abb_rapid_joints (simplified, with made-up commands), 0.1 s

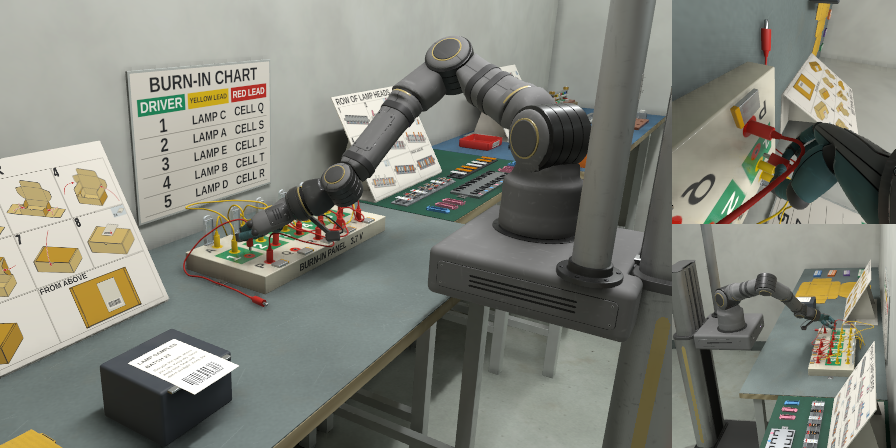R joints 32 65 53 116 1 -38 -120, 558 170 70, 78 -20 -59, 26 96 2, 0, tips 15 32 90, 15 51 91, 5 37 53. Torso joints 582. Base. Camera -213 1069 499, 51 -80 -32, -84 -54 2
MoveAbsJ [31.7,65.0,52.6,115.6,1.3,-37.9,-120.0], v10, fine, tool0;
g_MoveTo 0.2;
Set_thumb [15.0,31.7,89.7];
Set_index [15.0,51.5,90.9];
Set_middle [5.4,37.5,52.8];
Set_torso [581.9];
Set_base [0.0,0.0,0.0];

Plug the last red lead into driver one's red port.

MoveAbsJ [31.5,66.9,52.2,114.9,0.2,-38.5,-120.4], v80, fine, tool0;
g_MoveTo 0.0;
Set_thumb [16.0,42.3,83.2];
Set_index [17.0,40.4,85.3];
Set_middle [5.4,37.0,53.1];
Set_base [0.2,0.0,0.0];
